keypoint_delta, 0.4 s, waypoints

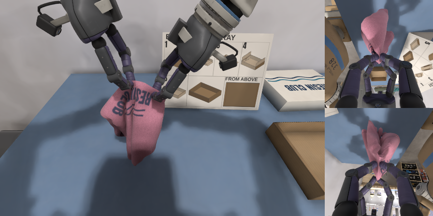R -12 185 233, -53 85 5, 0 5 -100, 2, tips 0 -11 144, 0 8 145. L -65 161 235, 27 96 0, 0 0 100, 0, tips 0 10 144, 0 -6 142. Base. Head 0 45. Camera 1244, 0 71 70, 100 0 0

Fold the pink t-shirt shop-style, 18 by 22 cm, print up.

R499501500499501495499500504t500528483i500461472 L500500500t500474485i500533477 B500500500
